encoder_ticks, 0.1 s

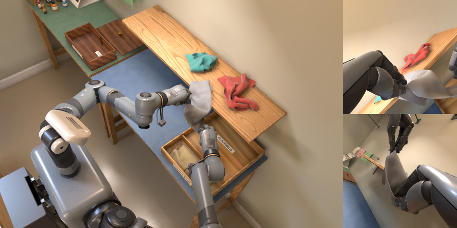R joints 59 73 -72 119 87 8 -4, 594 -29 1150, 36 65 -67, 39 55 74, 0, tips 14 40 123, 24 48 124, 6 50 126, -13 47 121. L joints 50 45 -43 131 8 -92 58, 577 79 1265, 54 9 -84, -84 12 -53, 0, tips 13 -37 124, 24 -50 125, 6 -51 125, -13 -47 121. Torso joints 762. Base. Camera 52 -475 2259, 36 44 -82, 82 -57 5
2723,2873,1228,3399,3038,2143,2003,0,14,40,123,24,48,124,6,50,126,-13,47,121,2614,2564,1555,3537,2144,1001,2713,0,13,-37,124,24,-50,125,6,-51,125,-13,-47,121,762,0,0,2048

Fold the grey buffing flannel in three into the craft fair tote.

2830,2915,1125,3410,2902,2120,2125,0,21,71,107,22,29,114,6,38,118,-13,47,121,2604,2560,1551,3540,2129,1008,2729,0,20,-66,112,22,-32,117,6,-43,121,-12,-48,121,761,0,0,2048
